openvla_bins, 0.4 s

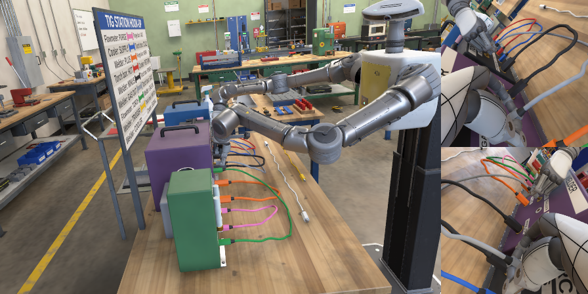R -5 -26 1527, -9 93 35, -4 35 -94, 3, tips 17 37 122, 19 64 122, 7 48 68, -11 47 60. L 6 69 1274, -9 93 35, 7 36 -93, 3, tips 18 -38 121, 19 -65 123, 7 -49 68, -11 -47 60. Base. Camera 650, -9 -93 -36

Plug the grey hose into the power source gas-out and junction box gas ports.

125 127 128 128 122 142 0 130 138 121 130 119 119 128 128 128 128 128 128 126 128 128 128 124 143 0 129 118 121 130 138 120 128 128 128 128 128 128 128 128 128
